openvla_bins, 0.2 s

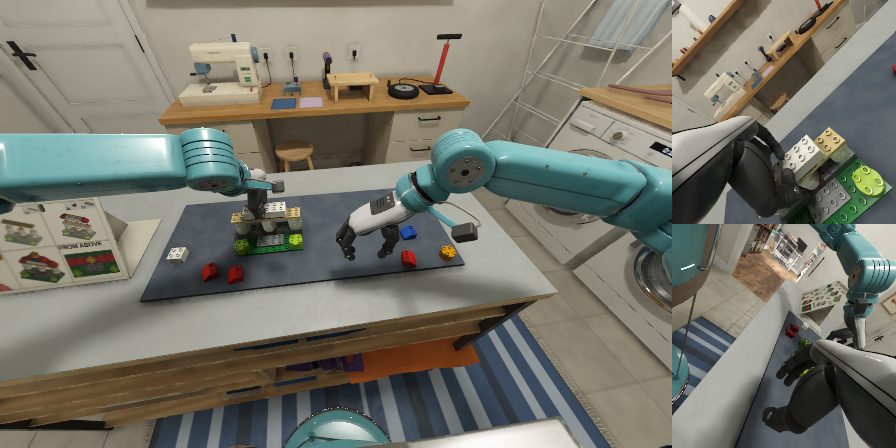R 59 55 435, 0 68 73, -100 -4 4, 43, tips 15 18 124, 24 75 125, 6 75 125. L -170 -34 526, 0 67 74, 10 74 -67, 8, tips 18 -31 106, 18 -63 107, 7 -45 63. Base. Head -7 47. Camera 1317, 0 -68 -73

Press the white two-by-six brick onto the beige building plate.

128 128 128 128 128 128 113 128 128 128 128 128 128 128 128 128 128 134 134 128 128 128 0 128 127 128 128 128 128 128 128 128 128 128 128 128 128
